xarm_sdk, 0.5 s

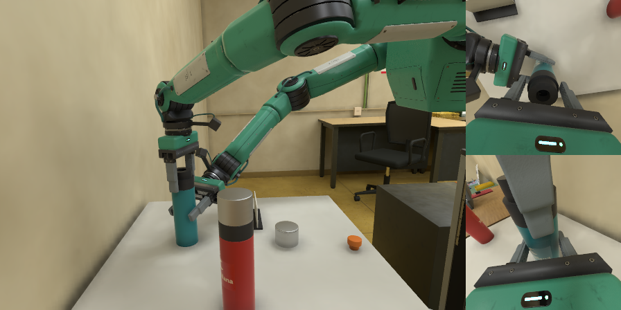R 708 250 84, 35 87 -34, 93 -37 0, 57. L 705 245 163, 0 0 -100, 15 99 0, 72. Camera 439 885 388, 20 -95 -23, -98 -20 -4
right.set_servo_cartesian([707.6, 250.1, 83.7, -179.2, -70.4, 67.4])
right.set_gripper_position(438)
left.set_servo_cartesian([704.5, 244.7, 163.2, 179.9, 0.0, 171.2])
left.set_gripper_position(554)

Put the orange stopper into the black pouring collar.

right.set_servo_cartesian([707.5, 250.3, 83.1, -179.2, -70.2, 67.4])
right.set_gripper_position(306)
left.set_servo_cartesian([690.7, 244.2, 216.2, 180.0, 0.0, 171.9])
